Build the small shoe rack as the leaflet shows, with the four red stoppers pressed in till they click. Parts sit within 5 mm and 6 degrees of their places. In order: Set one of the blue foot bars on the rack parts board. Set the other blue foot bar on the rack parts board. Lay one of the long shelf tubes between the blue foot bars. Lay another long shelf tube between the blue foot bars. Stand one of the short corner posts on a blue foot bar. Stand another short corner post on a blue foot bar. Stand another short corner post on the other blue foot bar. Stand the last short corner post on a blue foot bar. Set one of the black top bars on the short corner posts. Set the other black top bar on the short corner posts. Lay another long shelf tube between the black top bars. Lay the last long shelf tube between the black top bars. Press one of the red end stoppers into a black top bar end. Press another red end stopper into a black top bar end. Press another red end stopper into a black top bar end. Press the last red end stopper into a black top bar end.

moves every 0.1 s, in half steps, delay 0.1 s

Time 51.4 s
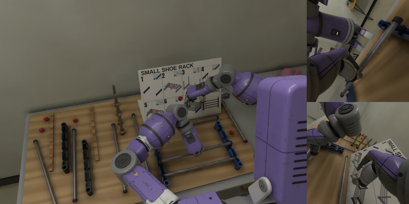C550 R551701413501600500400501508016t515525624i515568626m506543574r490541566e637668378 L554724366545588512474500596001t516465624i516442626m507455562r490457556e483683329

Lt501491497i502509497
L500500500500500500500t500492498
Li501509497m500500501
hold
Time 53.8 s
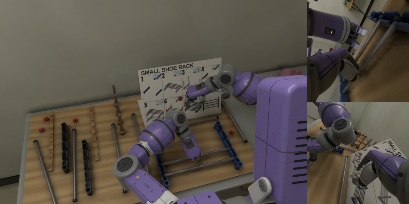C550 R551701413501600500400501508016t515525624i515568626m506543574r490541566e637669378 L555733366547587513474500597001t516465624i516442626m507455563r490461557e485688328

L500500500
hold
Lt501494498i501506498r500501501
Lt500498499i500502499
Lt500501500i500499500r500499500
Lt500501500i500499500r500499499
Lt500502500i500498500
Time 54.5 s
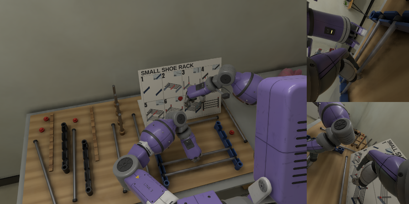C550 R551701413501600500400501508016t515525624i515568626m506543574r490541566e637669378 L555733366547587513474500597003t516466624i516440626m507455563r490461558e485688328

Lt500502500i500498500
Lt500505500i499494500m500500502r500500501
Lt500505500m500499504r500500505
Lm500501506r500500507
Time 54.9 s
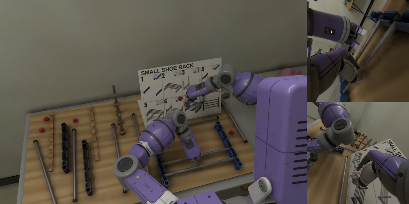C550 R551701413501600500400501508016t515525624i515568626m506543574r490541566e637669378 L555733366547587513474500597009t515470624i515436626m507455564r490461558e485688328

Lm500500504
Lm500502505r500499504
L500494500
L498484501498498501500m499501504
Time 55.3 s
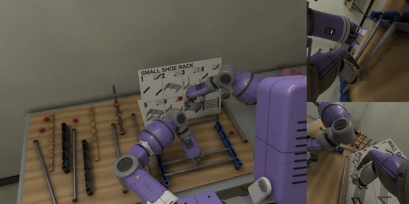C550 R551701413501600500400501508016t515525624i515568626m506543574r490541566e637669378 L555733366547587513474500597012t515472624i515434626m507456571r490460565e485688328

L487468505496492500500
L473454508492486502500
L452444513485474506500
L437444510477464508500e465462483
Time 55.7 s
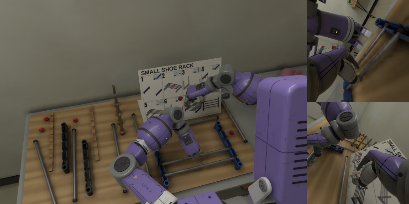C550 R551701413500600500400501508016t515525624i515568626m506543574r490541566e637669378 L551725367545588512467504594012t515472624i515433626m506457574r490460566e483685327

L429452496475456509500
L429466475476452511500
L434480454475448512500
L438490450477448513500
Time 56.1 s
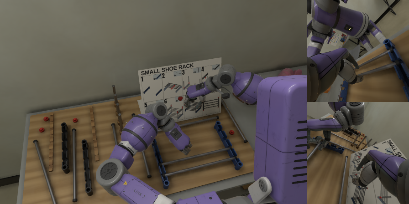C550 R551701413500600500400500508016t515525624i515568626m506543574r490541566e637668378 L536716364534593510437515576012t515472624i515433626m506457574r490460566e473679320

L439496477479450512500
L436498513480448513500e475476463
L432500551482446512500
L432500575484446513500
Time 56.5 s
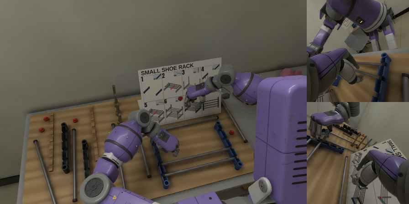C550 R551701412500600500400501508016t515525624i515568626m506543574r490541566e637669378 L522715362522597506412517544012t515472624i515433626m506457574r490460566e464675306

L428504581485448515500
L426510577488448516500
L421520564491446517500
L420530549494448517500e497490499
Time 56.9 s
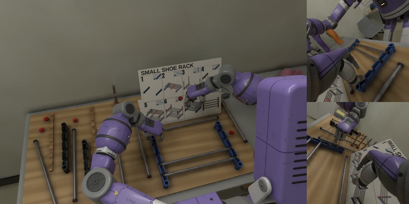C550 R551701413501600500400501508016t515525624i515568626m506543574r490541566e637669378 L506717378511599502401511505012t515472624i515433626m506457574r490460566e465673310

L427538534497458515500e495494491
L441540521498466513500e496500493
L465536510499480507500
L484524504500492504500
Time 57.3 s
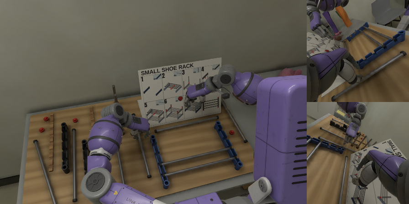C550 R551701413501600500400501508016t515525624i515568626m506543574r490541566e637669378 L492724384501600500403501476012t515472624i515433626m506457574r490460566e465672309

hold
L501502502
hold
hold
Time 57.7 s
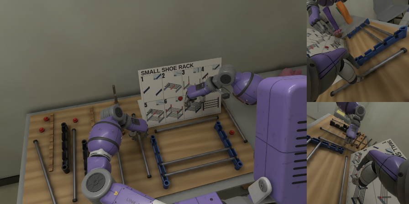C550 R551701413501600500400501508016t515525624i515568626m506543574r490541566e637669378 L490727384500600500403500474012t515472624i515433626m506457574r490460566e465673309

L500508500
L502516499
L502528499
L502536499
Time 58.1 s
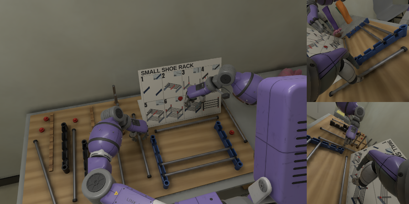C550 R551701413501600500400501508016t515525624i515568626m506543574r490541566e637669378 L491729384500600500403500474012t515472624i515433626m506457574r490460566e465674309

L502536499
L500530500500498500500
L500522500
L500514500
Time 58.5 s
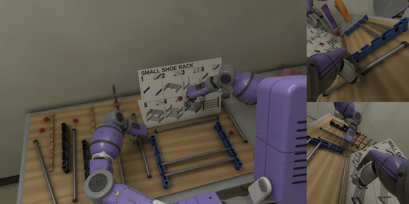C550 R551701413501600500400501508016t515525624i515568626m506543574r490541566e637669378 L491736384500600500404500473012t515472624i515433626m506457574r490460566e466677309

L500506500
hold
hold
Lt500498500i500504500
Lt500496500i501506500
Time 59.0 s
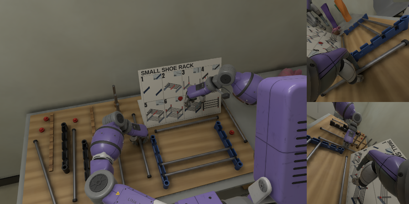C550 R551701413501600500400501508016t515525624i515568626m506543574r490541566e637669378 L491737384500600500404500473012t515472624i515434626m506457574r490460566e467677309

Lt500496500i501506500
Lt500496500i501506500
Lt499496500i500506500
Li500506500
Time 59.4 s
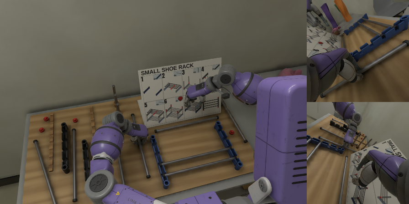C550 R551701413501600500400501508016t515525624i515568626m506543574r490541566e637669378 L491737384500600500404500473004t515468624i516441626m506457574r490460566e467677309

Lt499500500i500503499
Lt501494498i502508497r500500499
Lt502487496i503514495m501500497r500500497
L500502500t502482494i503517493
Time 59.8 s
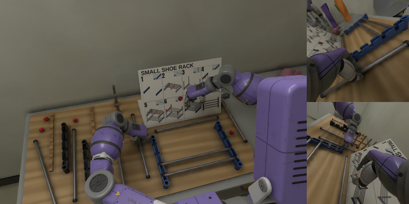C550 R551701413501600500400501508016t515525624i515568626m506543574r490541566e637669378 L491737384500600500404500473002t515467624i517444626m506457574r490460565e467677309

L500500500m500500497r500500497
L500496500t502482494i502517493m500500497r500500497
L500488500m500500497
L500472500500496500500m500500497r500500497
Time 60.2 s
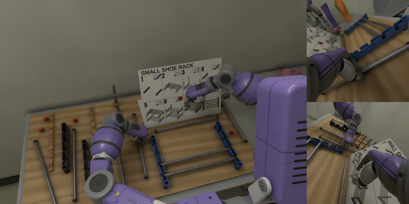C550 R551701413501600500400501508016t515525624i515568626m506543574r490541566e637669378 L491737384500600500404500473001t515467624i517444625m506457569r490460561e466677309

L502458499500488500500
L506444499500476500500m500500497r500499497
L515440498502464499500e477468467
L533448498502452499500
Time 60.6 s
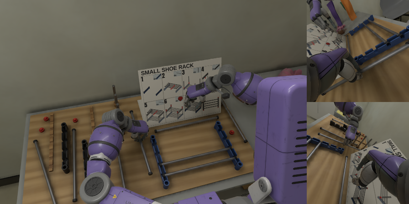C550 R551701413501600500400501508016t515525624i515568626m506543574r490541566e637669378 L492727384500600500408500462001t515466624i517444625m506457566r490459558e464674306

L554464495499446498500m500499498r500499499
L574482493499444498500
L586494491500442500500
L593500490500442500500t503482494m500499499r500499499
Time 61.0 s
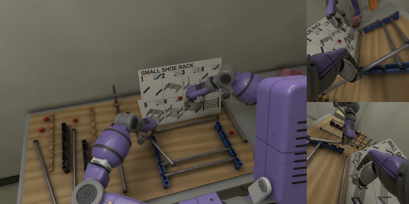C550 R551701412500600500400501508016t515525624i515568626m506543574r490541566e637669378 L502721383499600500426499433001t515466624i517444625m506456564r490458557e460669299

L594500489499442498500
L595500491501440497500
L592498493502442499500
L594498492502440499500e539526574
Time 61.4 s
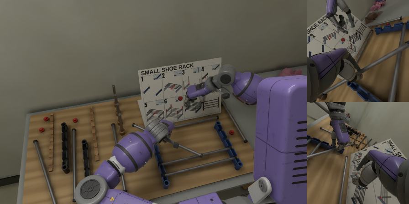C550 R551701413501600500400501508016t515525624i515568626m506543574r490541566e637669378 L524721381500600500464500407002t515466624i517444626m506455563r490457556e462671302

L589500492500442500500
L589502492500442500500
L585504492500446500500
L571510493500456500500
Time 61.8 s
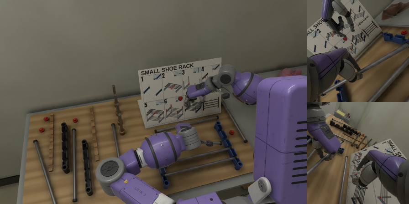C550 R551701413501600500400501508016t515525624i515568626m506543574r490541566e637669378 L543721379500600500505500400002t515466624i517444626m506455563r490457556e473677320

L550518495500468500500
L529522495500480500500
L512518498
L503510501
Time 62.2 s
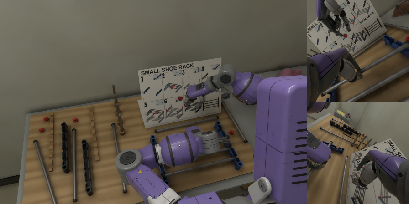C550 R551701413501600500400501508016t515525624i515568626m506543574r490541566e637669378 L552724378500600500526500403002t515466624i517444626m506455563r490457556e486684331

L500504500498500501500
L500500500
hold
Lt503482494i502516494r500502501
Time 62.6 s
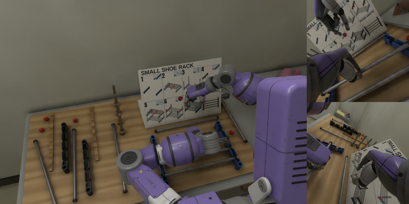C550 R551701413501600500400501508016t515525624i515568626m506543574r490541566e637669378 L552725378500600500526500403002t515466624i517444626m506455563r490457556e486685331

hold
hold
Li503517493r500502501
hold
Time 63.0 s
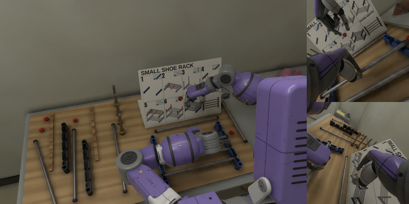C550 R551701413501600500400501508016t515525624i515568626m506543574r490541566e637669378 L552725378500600500526500403001t516466624i516443626m506455563r490459557e486685331

Lr500502501
hold
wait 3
L501502502
L501508502502502499500
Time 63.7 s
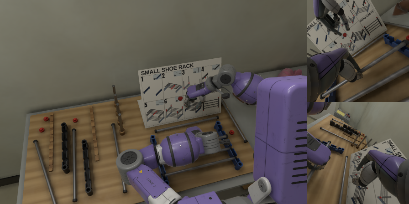C550 R551701413501600500400501508016t515525624i515568626m506543574r490541566e637669378 L552725378500600500526500403001t516466624i516444626m506455563r490462558e486685331

L501514502e495500496
L501520502500502500500
L501522502
L500524500
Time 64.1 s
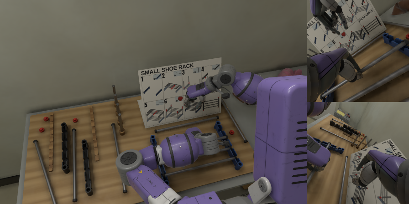C550 R551701413501600500400501508016t515525624i515568626m506543574r490541566e637669378 L552728378500600500525500403001t516466624i516444626m506455563r490462558e486685331

L499518498
L500512500
L500506500
hold
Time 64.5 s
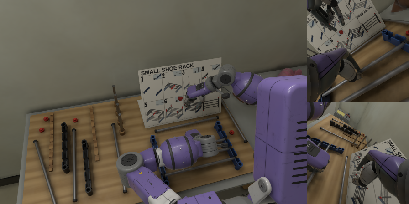C550 R551701413501600500400501508016t515525624i515568626m506543574r490541566e637669378 L552732378500600500525500403001t516466624i516444626m506455563r490462558e486687330

L500500500
hold
Rt500502500i500498500 Lt502487496i502513495
Rt500504499i500495499 L500500500t501496499i501504499
Rt500502500i500498500 Lt500501500i500499500
Lt500501500i500499500
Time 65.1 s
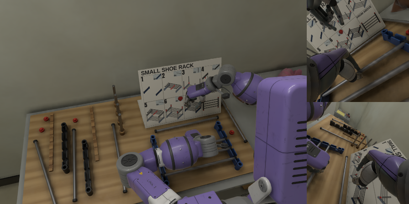C550 R551701413501600500400501508012t515528624i515565625m506543574r490541566e637669378 L553732378500600500525500403003t516467624i516443626m507455563r490462558e486687330

Ri500501500 Lt500502500i500499500
Lt500502500i499498500
Lt500505500i499493499m500500502r500500501
Li499493499m500499504r500499504
Lt500502500m500501505r500499505
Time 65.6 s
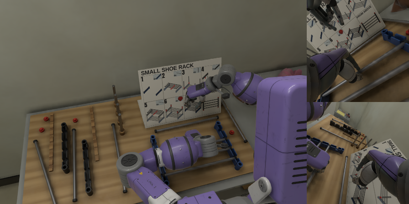C550 R551701413501600500400501508012t515527624i515566625m506543574r490541566e637669378 L553732378500600500525500403008t515470624i515440626m507455564r490462558e486687330

Li500498500m500502507r500499505
Lr500499504
R500504500500506500500 L500492500m500501504
R500510500501514502500e511500499 L498484501
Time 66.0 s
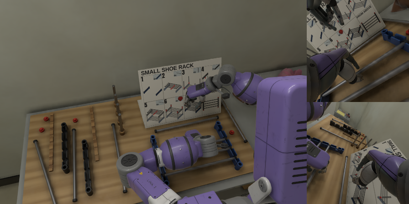C550 R551701413501600500400501508012t515527624i515566625m506543574r490541566e637669378 L552732378500600500525500403012t515472624i515434625m507457571r490460564e486687330

R502518499500528500500e519500497 L484472504500504500500m500500502r500500501
R502524499500540500500 L465462508500508500500
R499532498500550500500 L438458512499514498500
R499536498500556500500 L414456518500520500500
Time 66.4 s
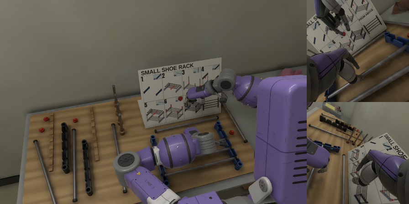C550 R551704412500600500404500527012t515527624i515566625m506543574r490541566e640669377 L549727379500600500522500402011t515472624i515434625m507457574r490460566e483684328

R499538498500558500500 L396458523500524500500e424446428
R501536497502558499500 L390460524500526500500e432446423
R502536499502558499500 L388460525500526500500e444454424
R499538498500558500500 L387458526500526500500e457462430
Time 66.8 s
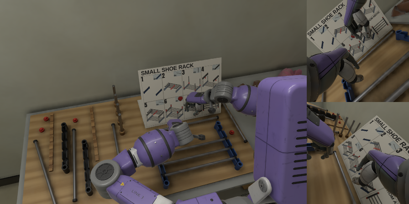C550 R551712412501600500423501564012t515527624i515566625m506543574r490541566e642672377 L529718383500600500505500400011t515472624i515434625m507457574r490460566e468673314

R499538498500558500500 L396462523500524500500e468466442
R499538498500556500500 L406466520500522500500
R500536500500546500500 L434478514500516500500
R502538499500536500500 L457486510500510500500
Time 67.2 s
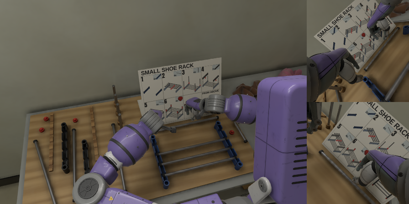C550 R551719412500600500451500587012t515527624i515566625m506543574r490541566e637677376 L509711388500600500490500401011t515472624i515434625m507457574r490460566e461666302

R502530499502522499500 L482494505
R500520500502510499500
R500510500 L500500500
R500504500
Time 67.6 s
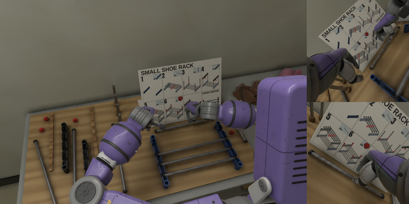C550 R551726412500600500472500596012t515527624i515566625m506543574r490541566e633681375 L501708390500600500483500401011t515472624i515434625m507457574r490460566e460665300

hold
hold
R500506500
R500516500
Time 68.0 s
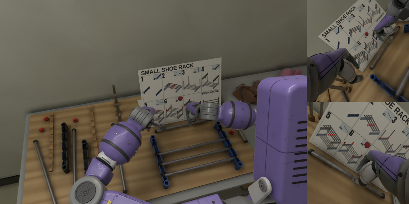C550 R551727412500600500472500596012t515527624i515566625m506543574r490541566e633681375 L501708390500600500483500401011t515472624i515434625m507457574r490460566e460665300

R500528500498500501500
R497536499e500510496
R497536499
R500530500
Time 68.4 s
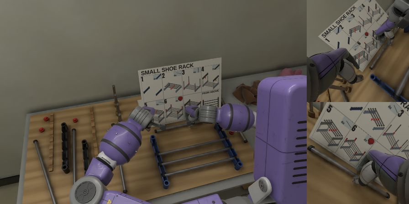C550 R551732412500600499473501596012t515527624i515566625m506543574r490541566e633683375 L501708390500600500483500401011t515472624i515434625m507457574r490460566e460665300

R502522499
R500514500
hold
hold
